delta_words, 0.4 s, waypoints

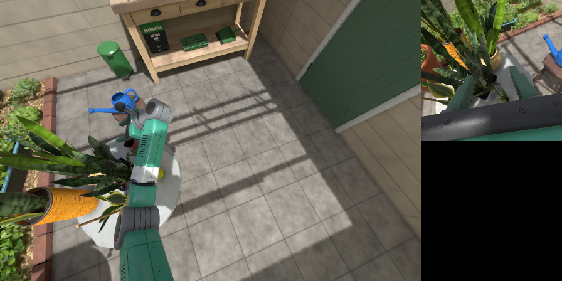R -367 524 241, -86 50 -10, -11 0 99, 62. Camera 1522, 0 93 36, 100 0 0

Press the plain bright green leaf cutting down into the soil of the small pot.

R right 19 down 25 near 20 cw 16 tipright 5 open 13
